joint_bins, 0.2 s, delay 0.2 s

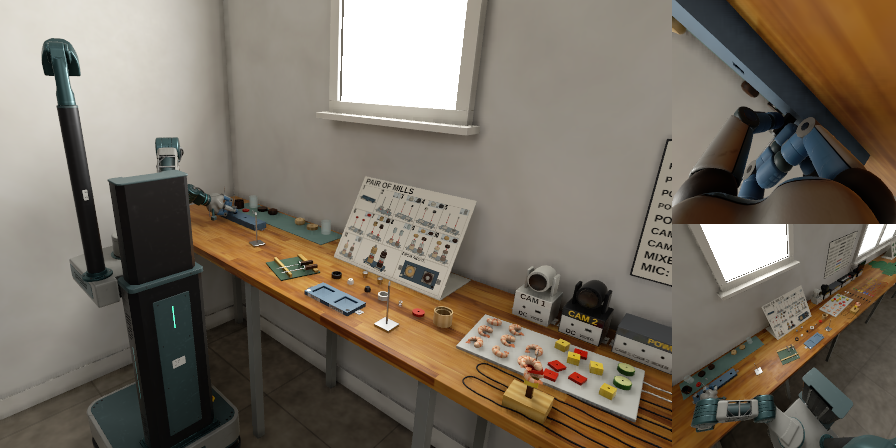R joints 76 -47 46 114 52 -14 -32, 364 -604 902, 0 -88 -47, 100 0 0, 9, tips 0 -13 157, -23 0 98, 0 14 157, 14 0 132. Torso joints 590. Base. Camera -1471 504 1558, 66 -67 -33, -71 -71 2

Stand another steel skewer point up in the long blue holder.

128 128 128 128 128 128 128 46 128 127 125 128 128 128 128 129 127 128 128 128 128 128 128 128
